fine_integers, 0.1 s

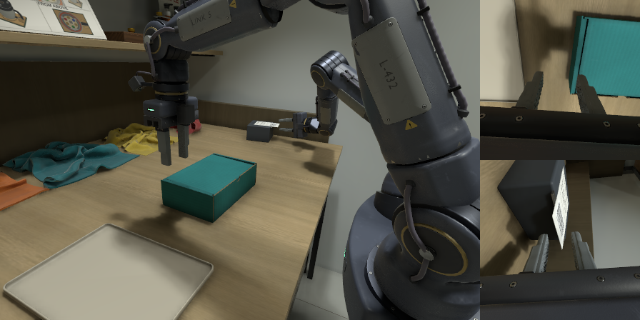R 573 -575 81, 96 -24 -18, 17 -5 98, 30. L 543 184 164, 0 0 -100, 1 -100 0, 44. Base. Camera 173 576 363, 44 -82 -36, -87 -49 4
57251,-57512,8053,14609,11402,9565,3024,54279,18432,16391,-31408,-215,-7,4372,0,0,0

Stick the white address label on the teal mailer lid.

58784,-57215,7940,14613,11398,9554,3024,54273,18433,16393,-31407,-216,-6,4372,-3,-17,-2
